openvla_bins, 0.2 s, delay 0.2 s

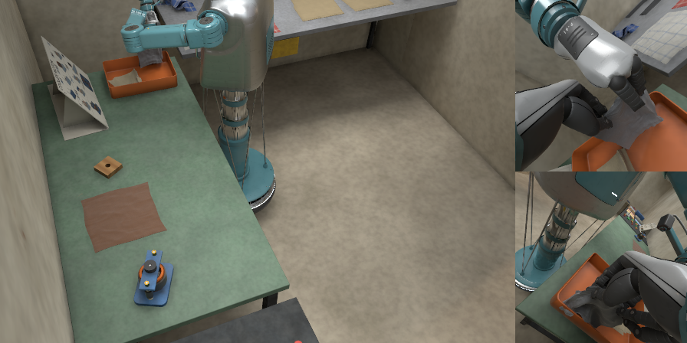R -489 -638 2419, -3 68 73, 38 68 -62, 0, tips 15 37 124, 21 49 125, 4 50 125. L -558 -620 2400, -4 68 73, 39 69 -62, 0, tips 15 -34 124, 22 -49 125, 4 -48 125. Base. Camera 1512, 3 -68 -73

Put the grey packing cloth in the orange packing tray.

130 141 131 128 128 128 0 128 128 128 128 128 128 128 128 128 130 141 132 128 128 128 0 128 128 128 128 128 128 128 128 128 128 128 128
